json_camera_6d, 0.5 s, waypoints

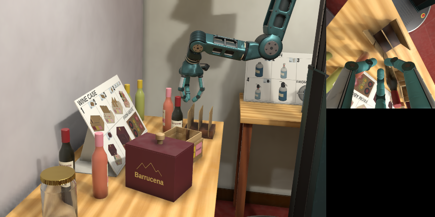R 107 -43 1503, -4 97 24, 20 25 -95, 22, tips 0 -19 153, 16 9 152, -16 9 152. Base. Camera 537, 2 -96 -28
{"arm": {"position": [0.107, -0.043, 1.503], "rotation": [0.978, -0.012, 0.206, 0.202, 0.248, -0.947], "gripper": 0.022, "thumb": [0.000, -0.019, 0.153], "index": [0.016, 0.009, 0.152], "middle": [-0.016, 0.009, 0.152]}, "base": [0.000, 0.000, 0.000]}

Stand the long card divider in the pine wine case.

{"arm": {"position": [0.117, -0.035, 1.520], "rotation": [0.962, -0.057, 0.267, 0.273, 0.277, -0.921], "gripper": 0.022, "thumb": [0.000, -0.019, 0.153], "index": [0.017, 0.010, 0.152], "middle": [-0.017, 0.010, 0.152]}, "base": [0.000, 0.000, 0.000]}
